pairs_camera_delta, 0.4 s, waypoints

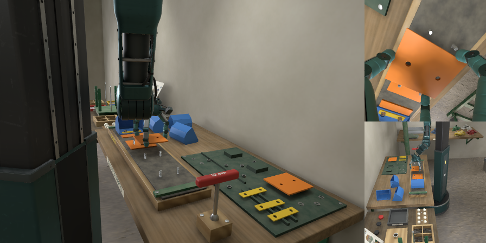R -128 61 911, -4 97 26, -89 9 -45, 112, tips 0 -64 154, 56 32 152, -55 32 153. Base. Camera 1242, 4 -97 -26

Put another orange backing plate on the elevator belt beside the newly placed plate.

position x=+3 y=+3 z=-8 rotation rx=+0.0 ry=-0.1 rz=+0.2 grip=-15 thumb thumb_x=+0 thumb_y=+8 thumb_z=+0 index index_x=-21 index_y=-9 index_z=+0 middle middle_x=+21 middle_y=-8 middle_z=+0 | base forward=+0 left=+0 turn_left=+0.0
